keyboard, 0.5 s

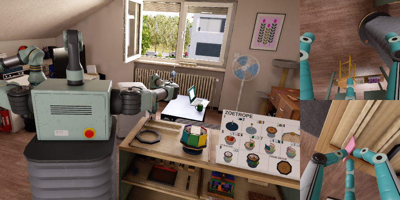R 53 607 1420, 0 100 0, -27 0 -96, 15, tips 0 -15 146, 14 8 146, -14 8 147. L -594 426 1112, 0 100 0, 100 0 10, 142, tips 0 82 147, 71 -41 147, -71 -41 147. Base. Camera 1588, 2 34 94, 100 -6 0

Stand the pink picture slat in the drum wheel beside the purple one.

R> f10 w1 x13 thumb 0 2 0 index -4 -3 0 middle 7 -4 0
